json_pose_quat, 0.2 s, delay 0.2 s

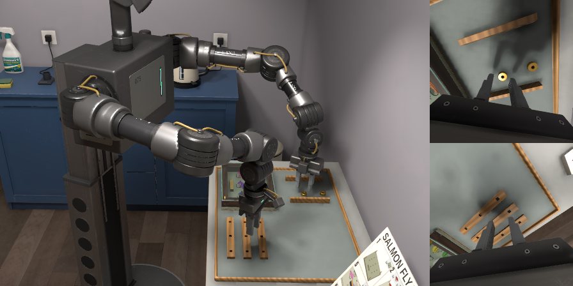R 537 -113 914, 0 0 -100, -12 -99 0, 31. L 611 247 864, 0 -1 -100, 99 -12 0, 34. Base. Camera 872 -1244 1850, -33 81 -48, 92 39 1
{"right": {"position": [0.537, -0.113, 0.914], "rotation": [0.001, -0.998, 0.061, -0.001], "gripper": 0.031}, "left": {"position": [0.611, 0.247, 0.864], "rotation": [0.002, 0.750, 0.662, -0.002], "gripper": 0.034}, "base": [0.000, 0.000, 0.000]}

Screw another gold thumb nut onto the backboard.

{"right": {"position": [0.537, -0.113, 0.913]}, "left": {"position": [0.612, 0.247, 0.857]}}
